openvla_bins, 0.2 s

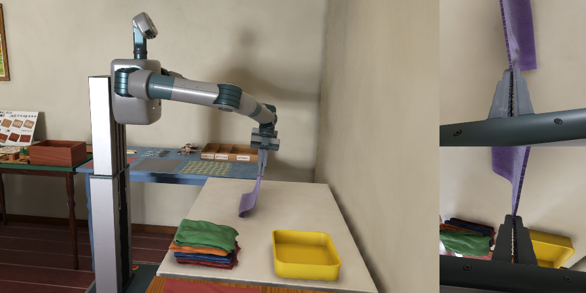R 184 121 1646, -15 96 -22, 99 14 -7, 4. L 208 76 1880, -14 99 0, -99 -14 7, 3. Base. Camera 1472, 2 -97 -22

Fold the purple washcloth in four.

140 139 129 128 129 125 13 140 139 129 127 127 124 7 128 128 128
